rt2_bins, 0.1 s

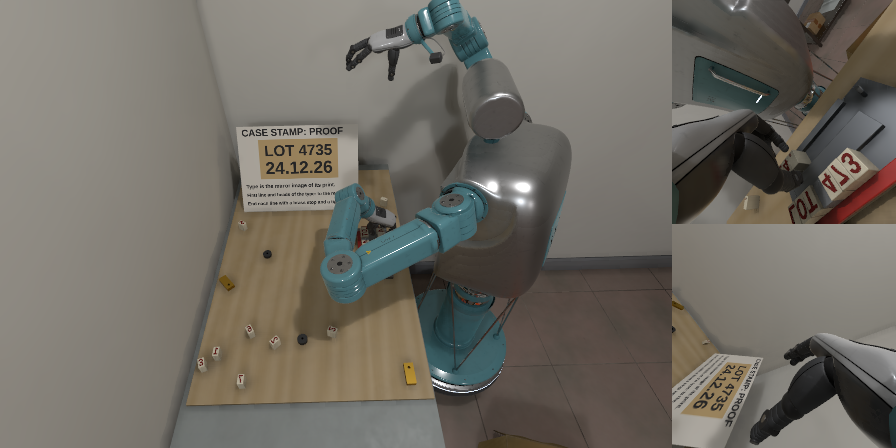R 444 66 523, 44 -12 -89, 76 58 30, 96, tips 15 -12 123, 21 106 124, 4 106 125. L 316 167 61, 16 -22 -96, 80 60 -1, 21, tips 15 -22 124, 15 -72 125, 6 -43 73. Base. Camera -25 899 925, 40 -57 -72, -82 -57 -1

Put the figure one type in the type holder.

0 128 128 128 128 128 128 0 128 128 128 128 128 128 128 128 128 130 131 141 129 130 135 200 128 128 128 128 128 128 128 128 128 128 128 128
